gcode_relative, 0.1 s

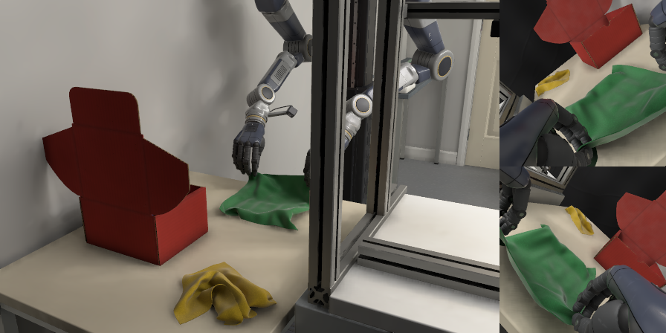R 307 -118 55, 22 7 -97, 94 25 23, 0, tips 16 42 123, 21 56 125, 4 56 124, -13 53 122, -28 55 110. L 308 64 53, 21 -13 -97, -96 16 -23, 0, tips 15 -43 122, 20 -56 125, 4 -57 124, -13 -54 122, -28 -56 109. Base. Camera 1452 559 549, -81 -49 -34, -51 86 -3

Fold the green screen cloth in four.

T1 G91 G1 X-2.1 Y-3.8 Z-1.6 A-0.1 B0.4 C0.0 S0.0
T2 G91 G1 X-2.6 Y-3.9 Z-1.5 A0.0 B0.2 C0.0 S0.0
